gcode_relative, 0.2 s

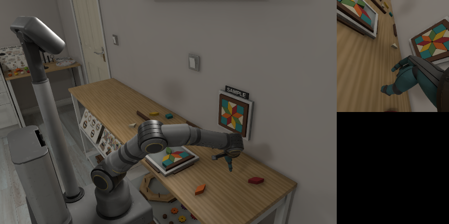R 537 -157 65, 12 -6 -99, 61 80 3, 30, tips 13 10 105, 13 69 105, 6 36 62. Base. Camera -151 -742 764, 49 75 -44, 82 -57 -5

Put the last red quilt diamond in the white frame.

G91 G1 X25.1 Y-38.4 Z-0.3 A-0.9 B-1.1 C-7.4 S30.4
